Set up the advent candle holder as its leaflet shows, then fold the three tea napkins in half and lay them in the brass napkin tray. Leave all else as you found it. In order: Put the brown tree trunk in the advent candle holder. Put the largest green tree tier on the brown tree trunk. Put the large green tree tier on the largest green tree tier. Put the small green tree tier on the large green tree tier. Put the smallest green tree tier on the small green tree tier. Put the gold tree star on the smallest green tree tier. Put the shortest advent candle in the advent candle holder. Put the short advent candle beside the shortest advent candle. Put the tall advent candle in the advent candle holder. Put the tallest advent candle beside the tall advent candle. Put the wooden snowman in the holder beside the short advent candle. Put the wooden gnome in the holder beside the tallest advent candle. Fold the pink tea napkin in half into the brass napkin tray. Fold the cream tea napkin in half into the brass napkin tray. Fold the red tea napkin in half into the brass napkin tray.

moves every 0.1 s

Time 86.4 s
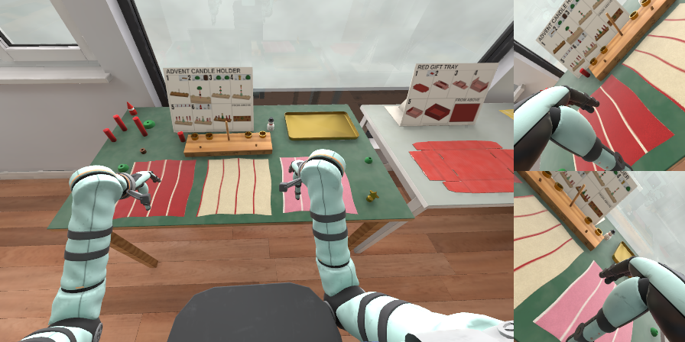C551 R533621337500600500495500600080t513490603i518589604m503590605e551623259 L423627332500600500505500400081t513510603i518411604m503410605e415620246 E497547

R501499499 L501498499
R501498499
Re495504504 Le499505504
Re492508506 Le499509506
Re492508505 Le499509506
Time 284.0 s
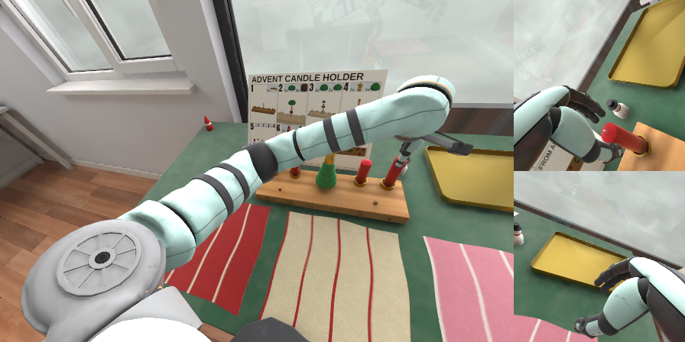C546 R634586282473594521562500579049t513508605i518570605m503570605e616579190 L578590337501600500432500427042t513488605i518434605m504434605e492572327 E540536

L490474483
L482480471500500501500t500501500
L473488467i500499500m500499500
L467494468i500499500
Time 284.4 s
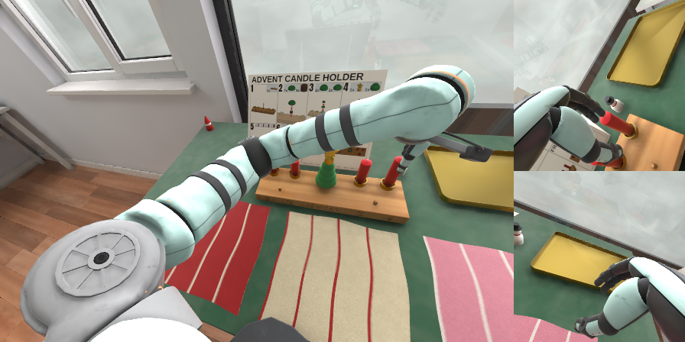C546 R634586282473594521562500579049t513508605i518570605m503570605e615579190 L572583326501600500432501427043t513489605i518433605m504433605e490570329 E540536

L460498479
L455501490t500501500i500499500m500499500
L453502497
L452502500t500501500i500499500m500499500
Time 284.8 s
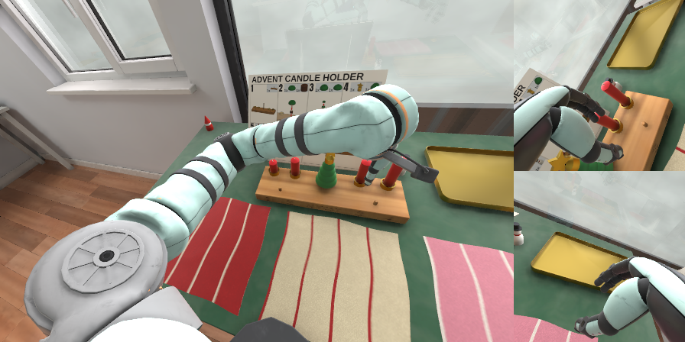C546 R634586282473594521561500579049t513508605i518570605m503570605e616579190 L551583321501600500432501427045t513490605i518432605m504432605e476570335 E540536

L451503502i500499500m500499500e457502509
L452503503t500501500i500498500m500499500e455504506
L453503507499499501500m500499500e453503503
L453503511499497500500t500501500m500499500e449504499
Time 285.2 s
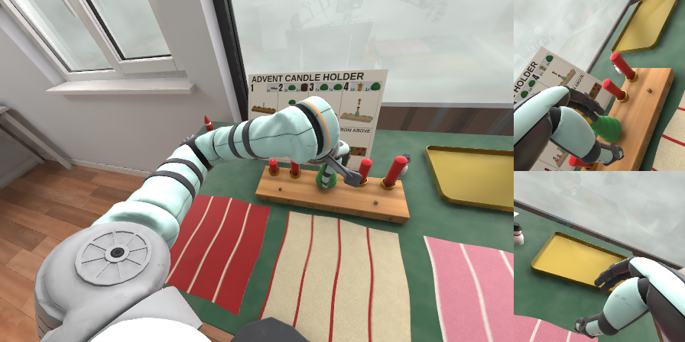C546 R634586282473594521561500579049t513508605i518570605m503570605e616579190 L530585323502600500433501426047t513490605i518430605m504431605e455570338 E540536

L455504516498493498500e447505494
L456504520497491497500t500501500m500499500e447506489
L457504523497490497500e448507485
L458504524498490497500t500501500i500499500m500499500e450507481
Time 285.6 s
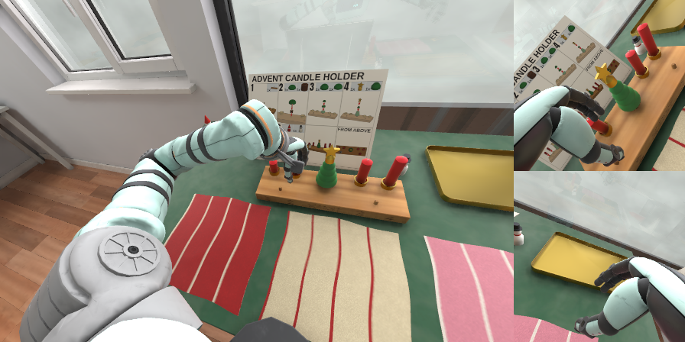C546 R634586282473594521561500579049t513508605i518570605m503570605e616579190 L514587331507600497442501419049t513491605i518430605m504430605e431573333 E540536

L459504524498490497500e454508477
L459505525498489497500t500501500m500499500e458511474
L459505524498489496500e463514472
L459505524498490496500t500501500e470517472
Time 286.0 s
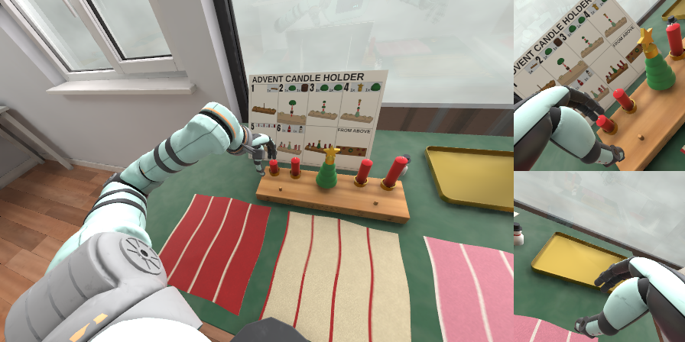C546 R635586282473594521561500579049t513508605i518570605m503570605e616579190 L494589344515599494457501410050t513492605i518429605m504429605e412578322 E540536

L458505525498490497500e476519472
L459504525498489497500e482519473
L461504523499488495500e487519474
L462504522500487494500e490520475
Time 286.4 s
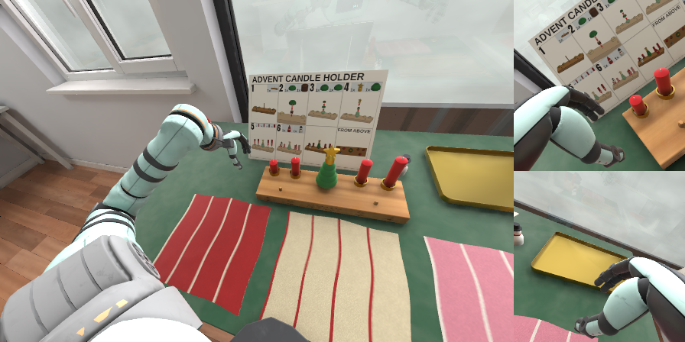C546 R635586282473594521562500579049t513508605i518570605m503570605e616579190 L477591355523597494472501404051t513492605i518429605m504429605e403587309 E540536

L463504521501486494500e494520477
L464504520501485494500e497519479
L464504520501484493500e500518481
L465504520501484493500e501516483
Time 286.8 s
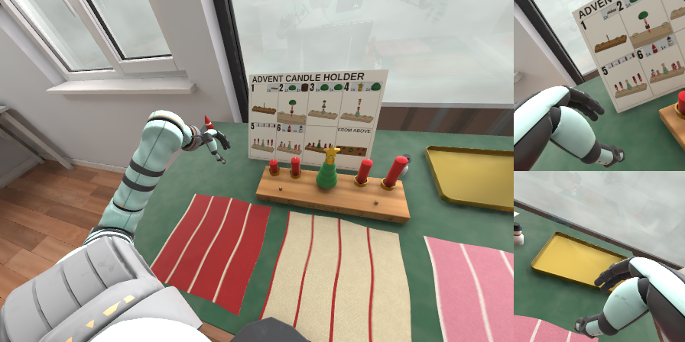C546 R635586282473594521562500579049t513508605i518570605m503570605e616579190 L463593363533594500492503400051t513492605i518429605m504429605e401595299 E540536

L465504519501484493500e503515486
L465504519501484492500
L465504520501485492500
L464504520501485493500
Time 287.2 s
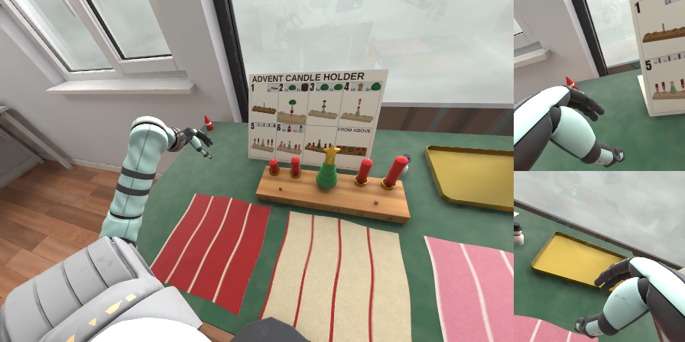C546 R635586282473594521562500579049t513508605i518570605m503570605e616579190 L447595374545589511518503402051t513492605i518429605m504429605e402600293 E540536

L464504520501484493500e507510496
L466504519501484493500e509509498
L471503516501486494500e507507500
L476502513501489495500
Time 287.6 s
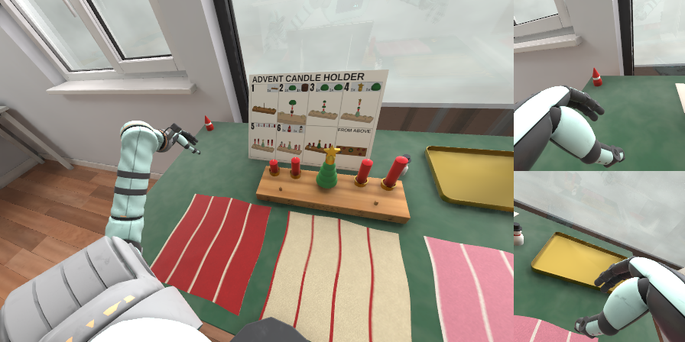C546 R635586282473594521562500579049t513508605i518570605m503570605e616579190 L433597382550584522539501408051t513492605i518429605m504429605e404603292 E540536

L481502510501492496500
L487501507501494498500
L493500503501496499500
hold
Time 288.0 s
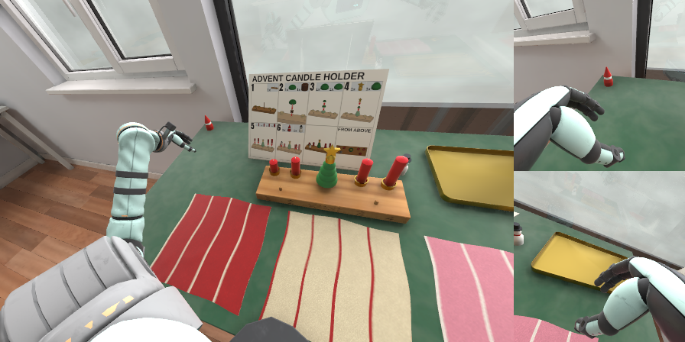C546 R635586282473594521562500579049t513508605i518570605m503570605e616579190 L429598385551582526545500411051t513492605i518429605m504429605e405604292 E540536

hold
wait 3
L501498499
hold
hold
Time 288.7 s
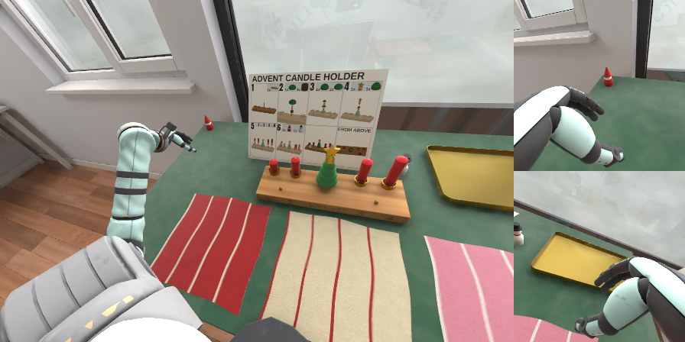C546 R635586282473594521562500579049t513508605i518570605m503570605e616579190 L429598385551582526545500411051t513492605i518429605m504429605e405604292 E540536

hold
E491501
E468502
E438504
E414506
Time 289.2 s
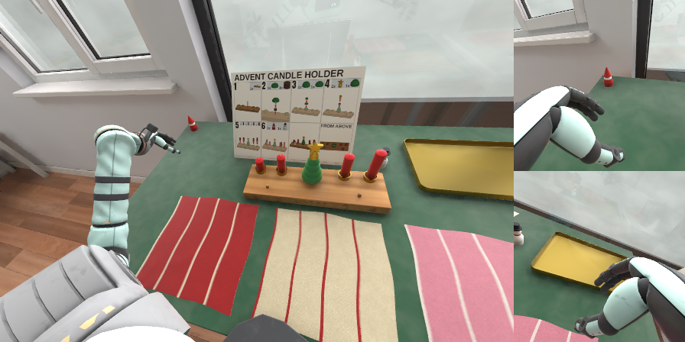C547 R628585297471594518552500585049t513508605i518570605m503570605e620579203 L412597376548582532555500417051t513492605i518429605m504429605e399604281 E533536

E408507
E423506
hold
hold
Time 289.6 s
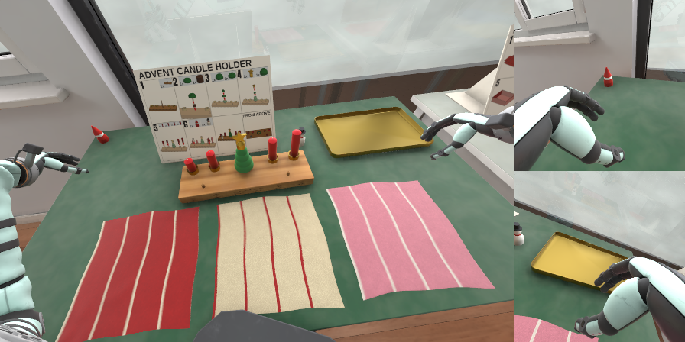C551 R599584335466594507521500598049t513508605i518570605m503570605e622577244 L368596337534582546580500440051t513492605i518429605m504429605e388603244 E514538

hold
hold
hold
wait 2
R497500502500500502500
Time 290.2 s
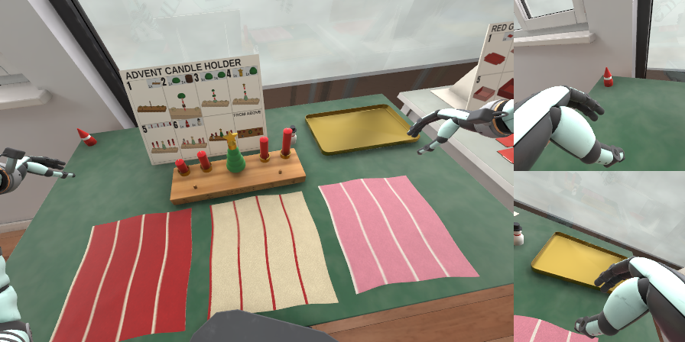C551 R596584337466594506518500598049t513508605i518570605m503570605e622577247 L366596334533582547581500442051t513492605i518429605m504429605e387603241 E512538

R492501506501500503500
R487502510501501505500
R484503514502502506500t500499500m500501500
R479504518503501508500
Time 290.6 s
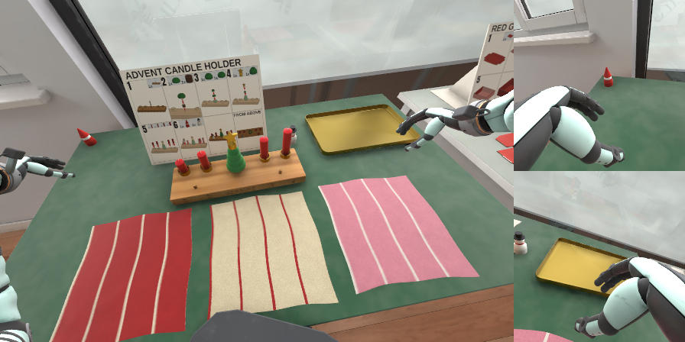C551 R592585341461592507519500598049t513508605i518570605m503570605e619580251 L366596334533582547581500442051t513492605i518429605m504429605e387603241 E512538

R475505520503501510500i500501500
R474506521502502510500
R474506521503502510500
R474506521503502510500
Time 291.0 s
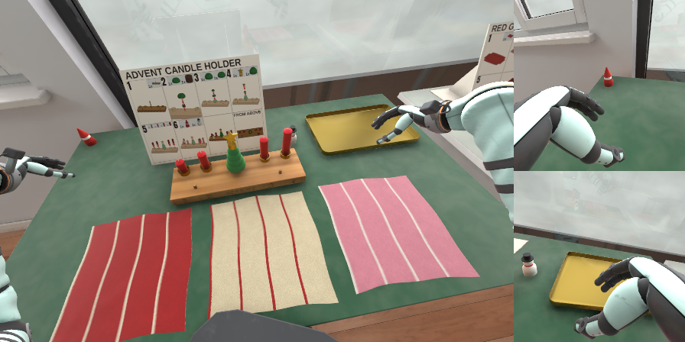C551 R579589352447584512522500598051t512508605i518571605m503571605e611584258 L366596334533582547581500442051t513492605i518429605m504429605e388603241 E512538

R474507522503502510500t500499500m500501500
R474506522503502510500
R474506521503502510500i500501500
R474506521503503510500
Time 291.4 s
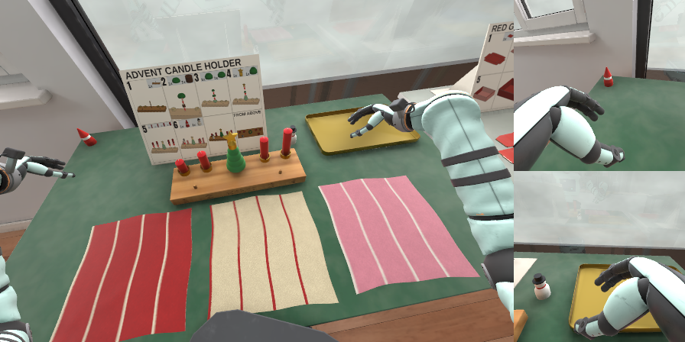C551 R566592362435574516524500597052t512507605i518571605m503572605e601588265 L366596334533582547581500442051t513492605i518429605m504429605e388603241 E512538

R474506522503503510500
R474507522503502510500
R474508521503502510500
R474511519503502509500
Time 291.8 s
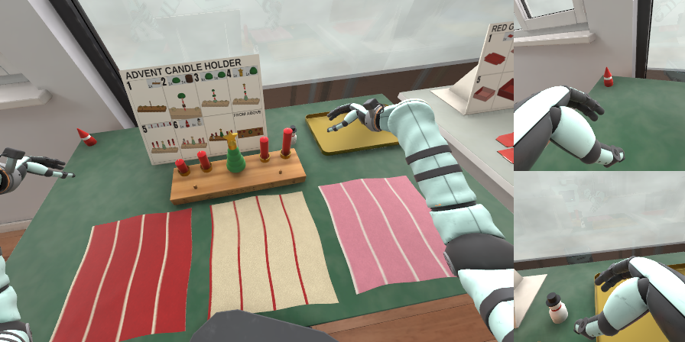C551 R554595373425563520527501596053t512507605i518572605m503572605e591589271 L366596334533582547581500442051t513492605i518429605m504429605e388603241 E512538

R474513517503502507500
R475517515 L501498498
R476520513
R480518510
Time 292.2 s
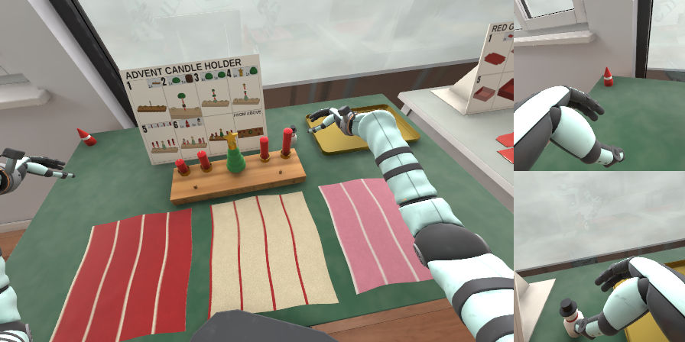C551 R542603381421557523528500596053t512507605i518572605m503572605e580589275 L366596334533582547581500442051t513492605i518429605m504429605e388603240 E512538

R484515507
R488511505
R492508503
hold
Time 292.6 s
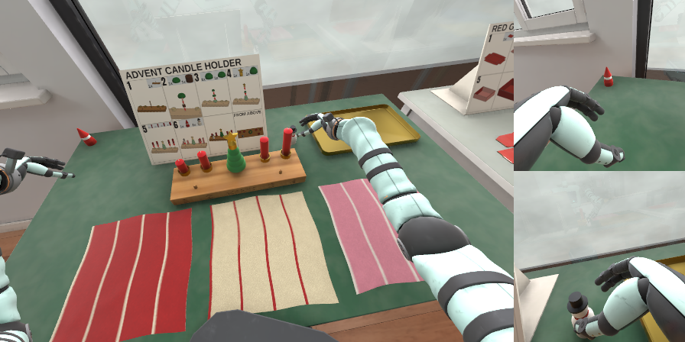C551 R536609384421557523528500596053t512507605i518572605m503572605e574588278 L366596334533582547581500442051t513492605i518429605m504429605e388603240 E512538

R500499499
hold
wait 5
R501497498
hold
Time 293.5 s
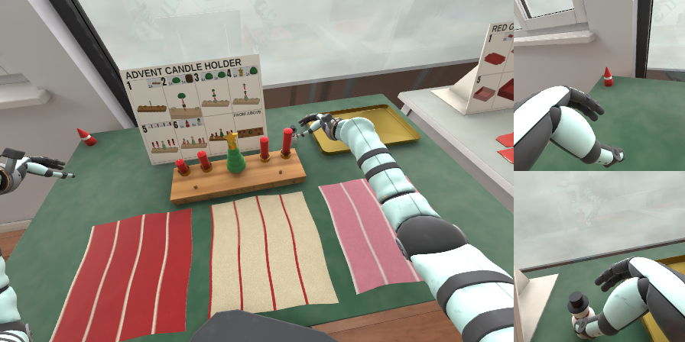C551 R536609384422557523528500596053t512507605i518572605m503572605e574588278 L366596334533582547581500442051t513492605i518429605m504429605e388603240 E512538

hold
R500500499
R499502499
R497504499
R496506499
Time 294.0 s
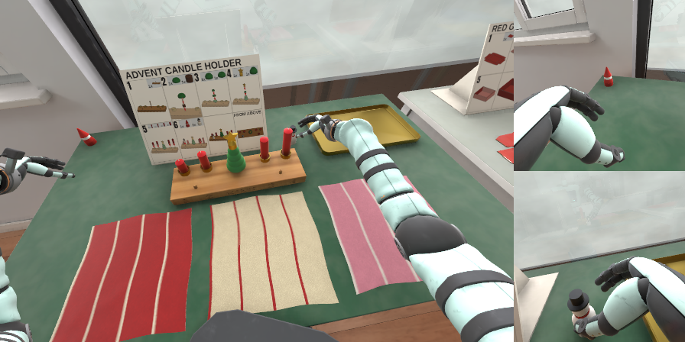C551 R536611384421557523528500596053t512507605i518572605m503572605e573588278 L366596334533582547581500442051t513492605i518429605m504429605e388603240 E512538

R495507499
R494509499
R494510500
R494510500
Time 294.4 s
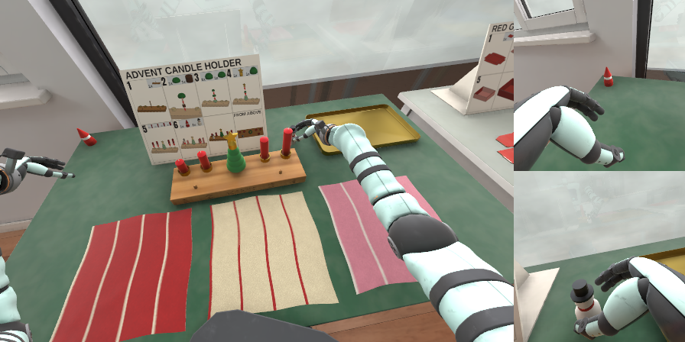C551 R533616385421557523528500596053t512507605i518572605m503572605e570588279 L366596334533582547581500442051t513492605i518429605m504429605e388603240 E512538

R494508500
R496506499
R497504498
R498502498
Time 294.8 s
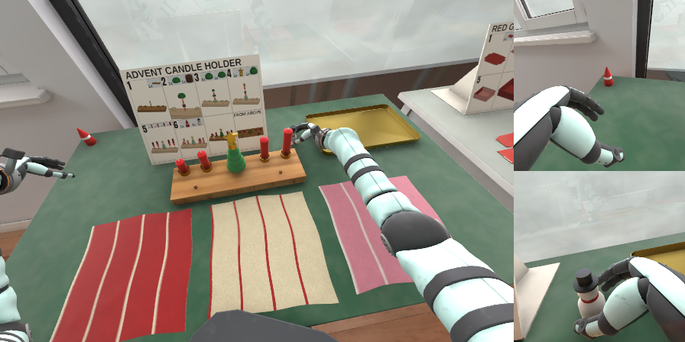C551 R531620385421557523528500596053t512507605i518572605m503572605e567587280 L366596334533582547581500442051t513492605i518429605m504429605e388603240 E512538

hold
hold
R501498498
hold
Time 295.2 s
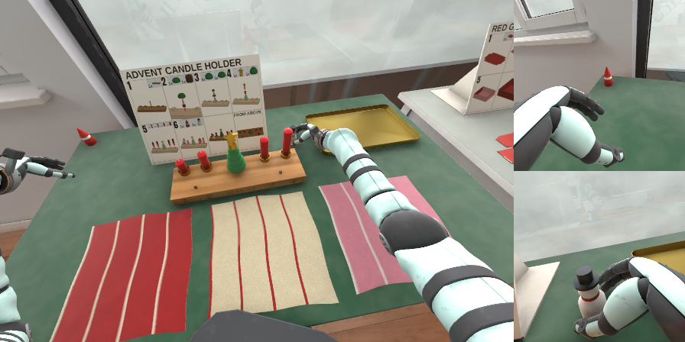C551 R530620385421557523528500596053t512507605i518572605m503572605e566586280 L366596334533582547581500442051t513492605i518429605m504429605e388603240 E512538

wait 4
R500497497
hold
hold
R501498498
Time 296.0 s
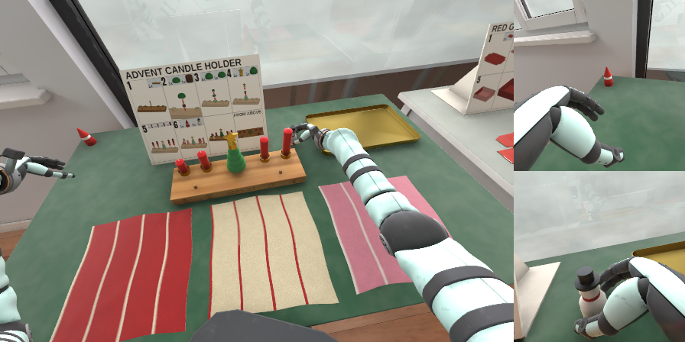C551 R530620385422557523528500596053t512507605i518572605m503572605e566587280 L366596334533582547581500442051t513492605i518429605m504429605e388603240 E512538

hold
Rt500505500i500495500m500495500
hold
Rm500495500
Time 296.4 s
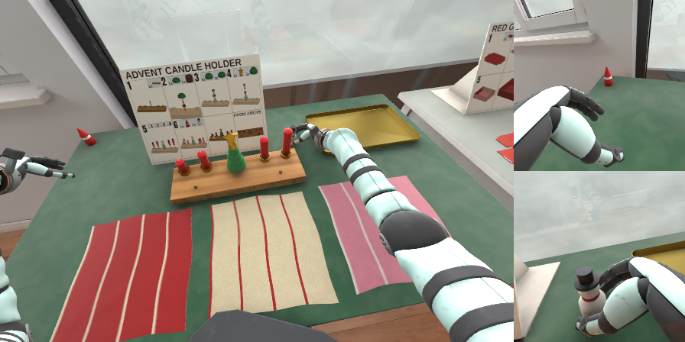C551 R530620385421557523528500596046t513510605i518569605m503569605e566586280 L366596334533582547581500442051t513492605i518429605m504429605e388603240 E512538

Rt500504500i500495500m500495500
Rt500504500i500495500m500495500
Rt500504500i500495500m500495500
Rt500504500i500495500m500495500
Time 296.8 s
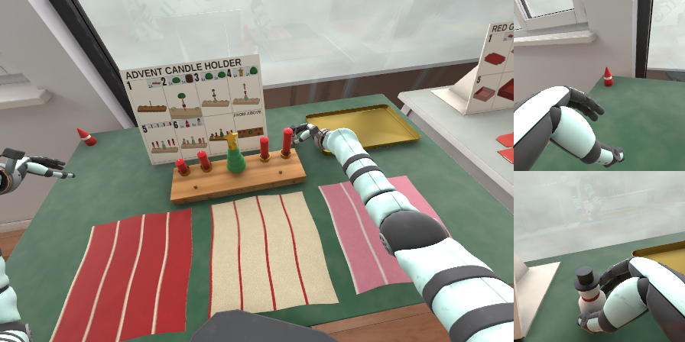C551 R530620385421557523528500596037t513514605i518563606m503563605e566586280 L366596334533582547581500442051t513492605i518429605m504429605e388603240 E512538

Rt500504500i500494500m500495500
Rt500504500i500494500m500495500
Rt500501500i500499500m500499500
Rt500506499i500497499m500499499
